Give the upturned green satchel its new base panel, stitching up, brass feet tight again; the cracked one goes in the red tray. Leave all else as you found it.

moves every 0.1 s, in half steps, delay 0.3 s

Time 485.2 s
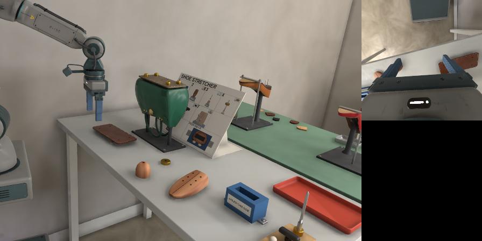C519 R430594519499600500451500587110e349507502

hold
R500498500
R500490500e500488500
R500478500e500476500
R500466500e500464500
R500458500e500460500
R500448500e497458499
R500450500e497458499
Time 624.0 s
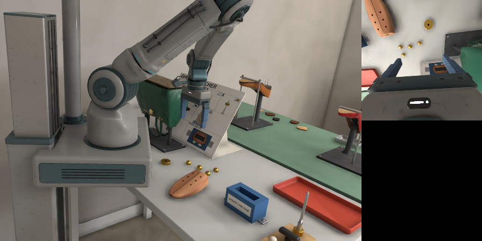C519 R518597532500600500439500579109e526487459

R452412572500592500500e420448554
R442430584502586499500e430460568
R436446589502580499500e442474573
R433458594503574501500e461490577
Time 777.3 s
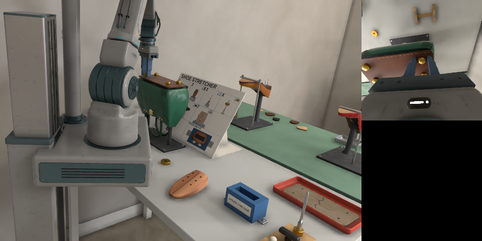C519 R466570594500600500432500574029e468470516

R502500499499378498500
R500500500499378498500
R500500500500378500500
R500500500498378501500
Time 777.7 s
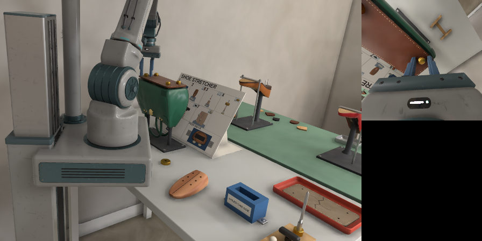C519 R466570594500600500400500493029e474471516

R500500500499378498500
R500500500500378500500
R499500498498378501500e529512502
R502500499499378498500
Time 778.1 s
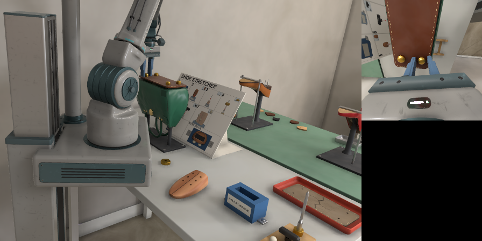C519 R466570594500600500443500418029e480473516

R498502501500378500500
R499500498500378500500
R502500499500378500500
R500500500499378498500
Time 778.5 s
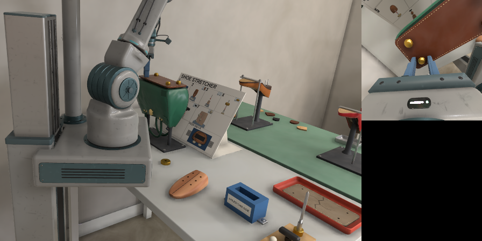C519 R466570594500600500529500404029e487475516

R500500500497386499500
R500500500498428501500
R500500500501474502500
hold
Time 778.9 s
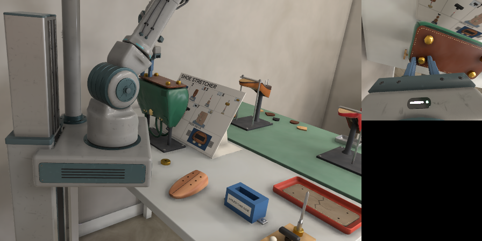C519 R466570594500600500593500462029e495480517

R499500498500500500500
R500500500500508500470
R500500500500548500500
R500500500500592500500
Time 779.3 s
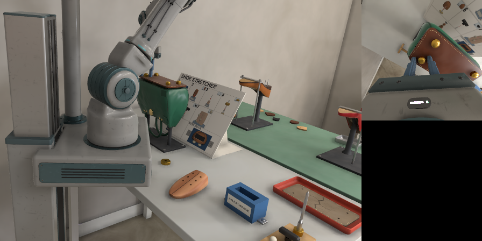C519 R466570594500600500599500483029e499482517

R500498500500612500500
R500498500502616499500
R500498500502618499500
R500498500500618500500
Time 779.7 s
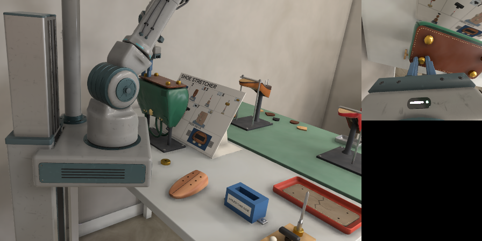C519 R466570594500600500582500442019e495480517

R500498500500618500500
R502498499502616499500
R501498497502616499500
R501498497502618499500
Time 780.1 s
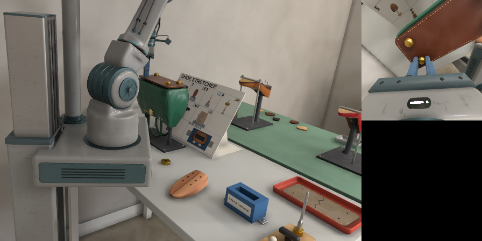C519 R466570594500600500510500400019e487476516

R501498497502618499500
R501498497500616500500
R501498497500616500500
R499498498500618500500
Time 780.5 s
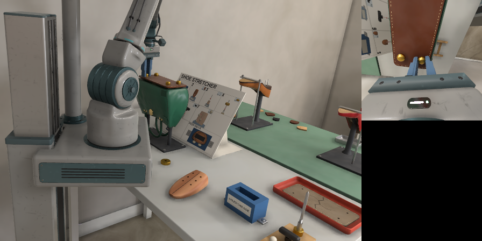C519 R466570594500600500431500428019e480473516

R499498498502618499500
R499498498502616499500
R499498498503616501500
R499498498501618502500
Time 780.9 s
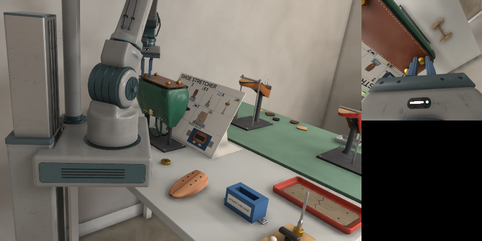C519 R466570594500600499400500505019e474472516

R499498498501618502500
R499498498501616502500
R499496498500616500500
R499496498502616499500
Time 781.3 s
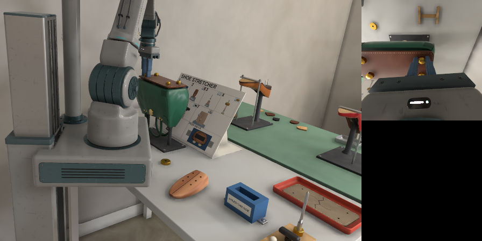C519 R466570594500600500439500579019e468471516

R499496498502608499500
R499496498503596501500
R499496498503578501500
R499496498500564500500
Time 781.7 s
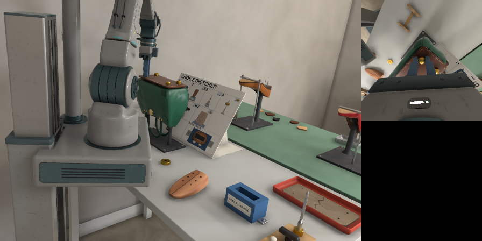C519 R466570594500600499509500600019e463470516

R499496498500550500500
R499496498500538500500
R501496497500526500500
R499498498500518500500
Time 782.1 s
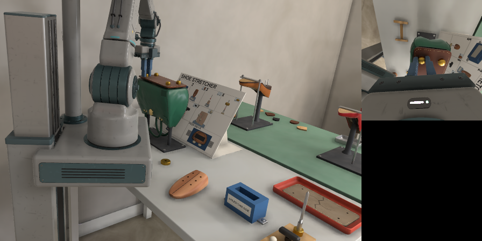C519 R466570594500600500567500575019e460470517

hold
hold
hold
R499498498500520500500
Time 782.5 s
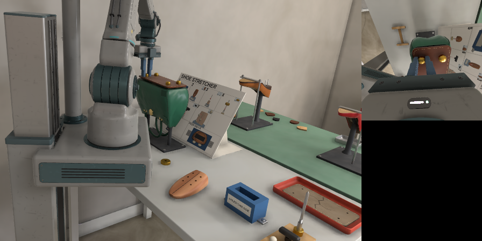C519 R466570594500600500579500562018e459470517

R499498498500540500500
R499498498500544500500
R499498498500536500500
R499498498500528500500
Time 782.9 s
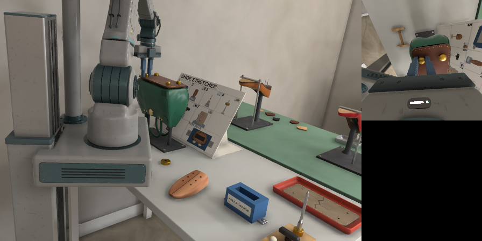C519 R466570594500600500584500554018e458470517

R499498498500518500500
R500498500500510500500
hold
hold
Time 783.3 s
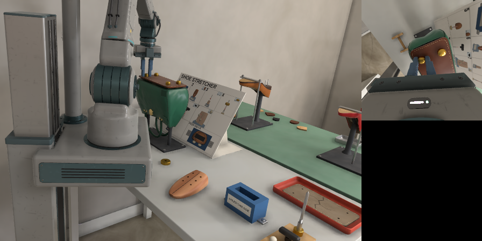C519 R466570594500600500594500534019e457470517

R500498500500502500526
hold
hold
hold
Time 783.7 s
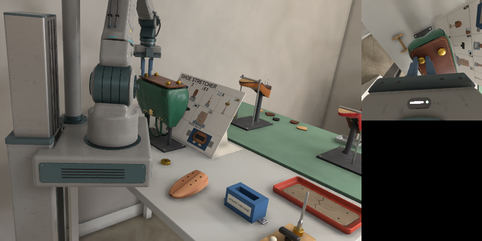C519 R466570594500600499595500531019e456471517

R499496498500500500540
R499478498500500500540
R500456496502500499535
R501434485
